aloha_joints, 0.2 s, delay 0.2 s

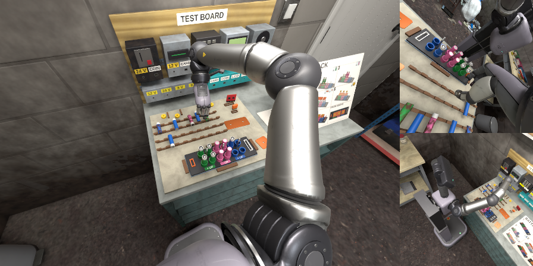R joints 130 33 34 71 152 102 33, 477 -217 992, 9 2 -100, -95 30 -8, 12, tips 13 22 104, 13 57 105, 6 37 62, -8 34 55. Torso joints 720. Base. Head -25 52. Camera 119 -33 1386, 56 -26 -79, -42 -91 0
[2.262, 0.574, 0.599, 1.242, 2.647, 1.773, 0.570, 0.15, 0.013, 0.022, 0.104, 0.013, 0.057, 0.105, 0.006, 0.037, 0.062, -0.008, 0.034, 0.055, 0.720, 0.000, 0.000, 0.000, -0.438, 0.908]

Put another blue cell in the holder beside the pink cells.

[2.302, 0.943, 0.746, 1.460, 2.651, 1.379, 1.457, 0.15, 0.013, 0.022, 0.104, 0.013, 0.057, 0.105, 0.006, 0.037, 0.062, -0.008, 0.034, 0.055, 0.720, 0.000, 0.000, 0.000, -0.438, 0.908]
